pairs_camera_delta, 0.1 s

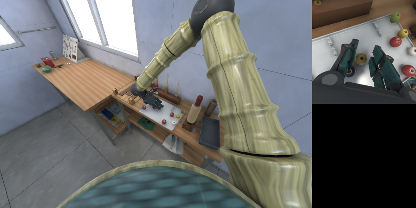R 25 6 812, 63 43 65, 24 69 -68, 36. Head -6 46. Camera 642, 0 -70 -72

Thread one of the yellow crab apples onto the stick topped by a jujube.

position x=+5 y=+8 z=+11 rotation rx=+0.1 ry=-0.1 rz=+0.0
